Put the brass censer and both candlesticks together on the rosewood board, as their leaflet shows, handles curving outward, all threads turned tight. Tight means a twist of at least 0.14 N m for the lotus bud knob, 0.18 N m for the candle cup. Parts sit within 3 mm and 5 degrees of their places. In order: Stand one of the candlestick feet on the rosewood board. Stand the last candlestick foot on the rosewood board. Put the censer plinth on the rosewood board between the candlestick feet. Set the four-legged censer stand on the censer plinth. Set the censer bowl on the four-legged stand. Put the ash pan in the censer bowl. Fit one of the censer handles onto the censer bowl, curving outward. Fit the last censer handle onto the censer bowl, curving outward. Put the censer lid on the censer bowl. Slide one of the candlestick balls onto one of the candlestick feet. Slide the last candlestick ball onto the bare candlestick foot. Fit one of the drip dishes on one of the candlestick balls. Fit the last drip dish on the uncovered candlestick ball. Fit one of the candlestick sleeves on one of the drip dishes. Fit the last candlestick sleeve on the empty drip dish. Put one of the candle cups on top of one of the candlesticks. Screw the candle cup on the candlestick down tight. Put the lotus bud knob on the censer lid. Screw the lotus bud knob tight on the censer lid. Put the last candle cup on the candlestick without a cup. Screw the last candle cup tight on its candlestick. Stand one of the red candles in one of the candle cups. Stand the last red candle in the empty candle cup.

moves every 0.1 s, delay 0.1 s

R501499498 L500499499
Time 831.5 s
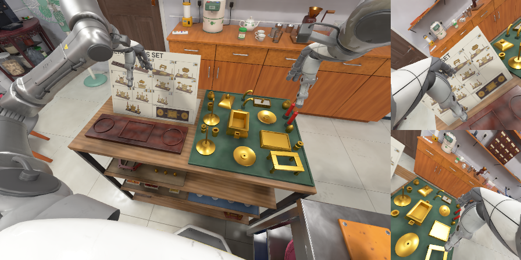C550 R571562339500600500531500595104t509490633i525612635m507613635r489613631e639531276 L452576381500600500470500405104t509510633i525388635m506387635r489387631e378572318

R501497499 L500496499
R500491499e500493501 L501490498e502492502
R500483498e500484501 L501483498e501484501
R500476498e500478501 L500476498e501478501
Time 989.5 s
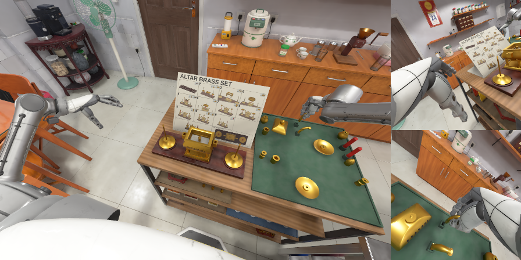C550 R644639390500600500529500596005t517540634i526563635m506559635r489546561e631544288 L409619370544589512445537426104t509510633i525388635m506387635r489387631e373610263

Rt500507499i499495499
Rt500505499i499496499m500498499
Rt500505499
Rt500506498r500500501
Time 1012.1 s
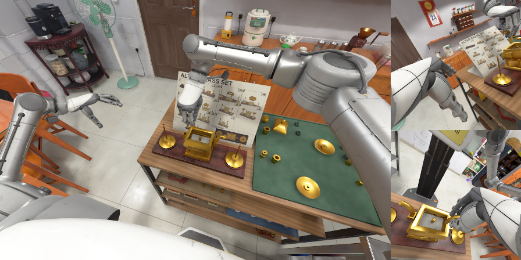C550 R499609352501600498450498413004t516538634i526560635m507557635r489547561e569544318 L410618370544589512445537426104t509510633i525388635m506387635r489387631e373610263

R483513500501488500500t497510497
R492515499501494500500t497510497
R499511499t497510497i499492497
R501505498t497510497m500497499
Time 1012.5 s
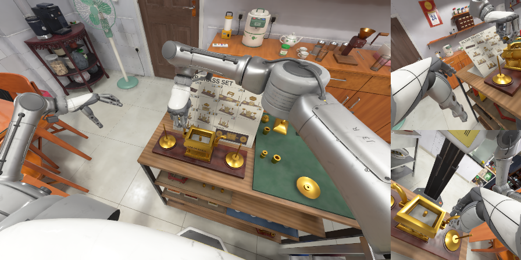C550 R491614353501600498467499406004t516538634i525560635m507557635r489547561e555549318 L410618370544589512445537426104t509510633i525388635m506387635r489387631e374610263

Rt497510497
R501499498t497510497
Rt497510497m500497498
Rt497510497
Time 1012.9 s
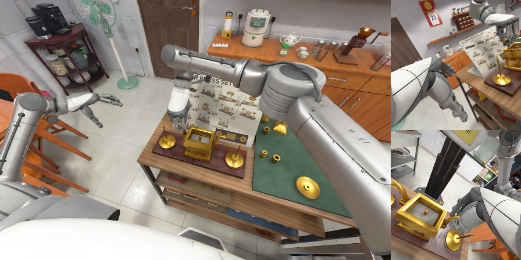C550 R491616353502600499467500406004t516538634i526560635m507557636r489547561e554550318 L410618370544589512445538426104t509510633i525388635m506387635r489387631e373610263

Rt497510497
Rt497510497
Rt497510497
Rt497510497
Rt497510497
Rt497510497
Rt497510497
Rt497510497
Rt497510497
R502499498t497510497
Rt497510497
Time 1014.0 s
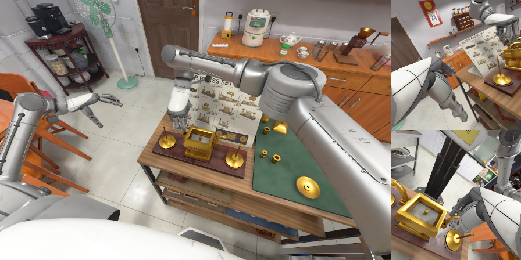C550 R491616353502600499467500406004t516538634i526560635m507557635r489547561e554550318 L410618370544589512445537426104t509510633i525388635m506387635r489387631e373610263

R501499498t497510497
R501500498t497510497
R501502498500499501500t497510497
R501503498t497510497
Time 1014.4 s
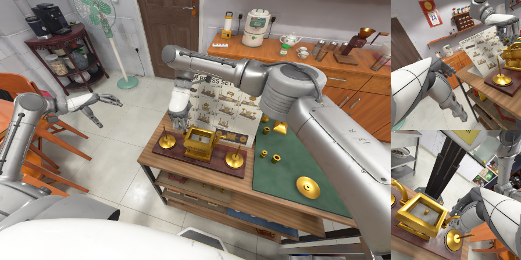C550 R491616353501600499467500406004t516538634i526560635m507557635r489547561e554550318 L410618370544589512445538426104t509510633i525388635m506387635r489387631e373610263

R501503498500499500500t497510497
R501503498t497510497e491500500
R501503498t497509498i498493498m500498499
Rt498507498i498494498
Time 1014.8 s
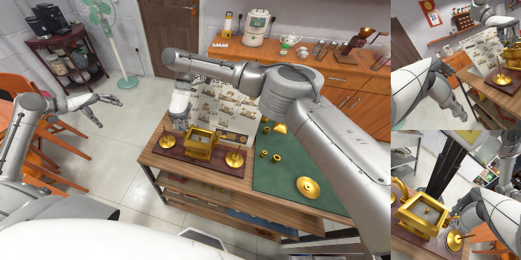C550 R491618353501600499468499405004t516538634i526560635m507557635r489547561e553550318 L410617370544589512445537426104t509510633i525388635m506387635r489387631e373609263

Rt498508498
Rt498508498r500499501
Rt498508498
Rt498508497
Rt498508497
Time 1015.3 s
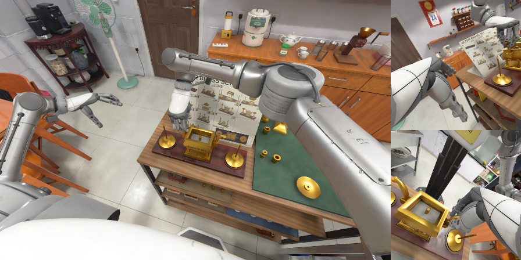C550 R491618353501600499468499405005t516538635i525560636m507557635r489546561e553550318 L410617370544589512445537426104t509510633i525388635m506387635r489387631e373610263

Rt498508497i499494498
R501501498t498508498
R501503498t498508498
R501504498t498508498
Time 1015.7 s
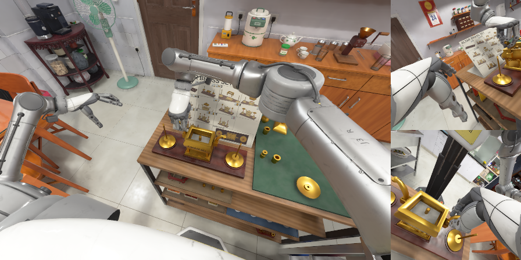C550 R491618353501600499468499405005t516538634i526560636m507557635r489546562e553550318 L410617370544589512445538426104t509510633i525388635m506387635r489387631e373610263

R501504498t498508498
R500504498t498508498
R500504498t498508498
R500503498t498508498
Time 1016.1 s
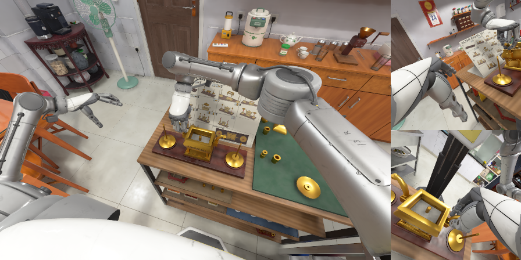C550 R491621353501600499468499405005t516538635i526560636m507557635r489546562e553552318 L410617370544589512445537426104t509510633i525388635m506387635r489387631e373610263

R500502499t497508498
Rt497508498
R500499498t497508497
Rt497508497
